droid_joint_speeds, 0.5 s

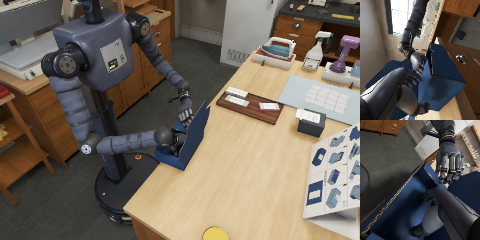R joints 20 15 -34 92 53 -74 -69, 467 -27 897, 20 4 -98, -13 99 1, 81, tips 13 1 125, 20 97 126, 4 97 125, -12 99 122, -28 99 105. L joints -9 33 -22 113 76 -28 -92, 449 102 957, 69 -26 -67, -7 91 -42, 58, tips 15 -11 124, 21 -86 126, 4 -83 125, -12 -83 122, -28 -85 109. Torso joints 847. Base. Camera 870 -669 1799, -39 62 -68, 85 52 -1

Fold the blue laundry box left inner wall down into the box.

[0.00, 0.00, 0.00, 0.00, 0.00, 0.00, 0.00, 0.10, 0.000, -0.003, 0.000, 0.000, 0.003, -0.001, 0.000, 0.002, 0.000, 0.000, 0.000, 0.000, 0.000, 0.000, 0.000, 0.03, -0.06, -0.02, 0.03, -0.38, -0.10, 0.25, 0.48, -0.001, -0.008, 0.000, -0.001, 0.005, -0.001, 0.000, 0.008, 0.000, 0.000, 0.008, 0.000, 0.000, 0.006, 0.000, 0.000, 0.000, 0.000, 0.000]
